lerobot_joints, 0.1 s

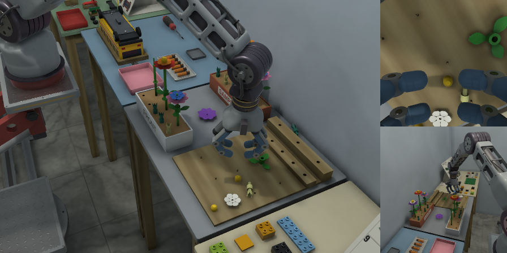R joints 54 52 76 0 53 -24, 682 -541 84, -1 2 -100, 87 -50 -2, 27, tips 18 -22 131, 18 22 131, -18 21 130, -18 -21 131. Torso joints 408. Base. Camera 283 -1105 734, 33 69 -64, 90 -43 0
{"j1.pos": 53.7, "j2.pos": 51.9, "j3.pos": 76.4, "j4.pos": 0.5, "j5.pos": 52.9, "j6.pos": -24.2, "grip.pos": 22, "thumb_x.pos": 18.1, "thumb_y.pos": -21.8, "thumb_z.pos": 130.9, "index_x.pos": 18.4, "index_y.pos": 21.6, "index_z.pos": 130.8, "middle_x.pos": -18.4, "middle_y.pos": 21.0, "middle_z.pos": 130.3, "ring_x.pos": -18.4, "ring_y.pos": -21.3, "ring_z.pos": 130.5, "t1.pos": 407.7, "forward.pos": 0.0, "left.pos": 0.0, "turn_left.pos": 0.0}

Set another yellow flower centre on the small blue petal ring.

{"j1.pos": 54.2, "j2.pos": 54.4, "j3.pos": 75.7, "j4.pos": 0.9, "j5.pos": 50.2, "j6.pos": -24.4, "grip.pos": 22, "thumb_x.pos": 18.1, "thumb_y.pos": -21.8, "thumb_z.pos": 131.0, "index_x.pos": 18.4, "index_y.pos": 21.6, "index_z.pos": 130.8, "middle_x.pos": -18.4, "middle_y.pos": 20.4, "middle_z.pos": 130.1, "ring_x.pos": -18.4, "ring_y.pos": -21.4, "ring_z.pos": 130.5, "t1.pos": 407.8, "forward.pos": 0.0, "left.pos": 0.0, "turn_left.pos": 0.0}
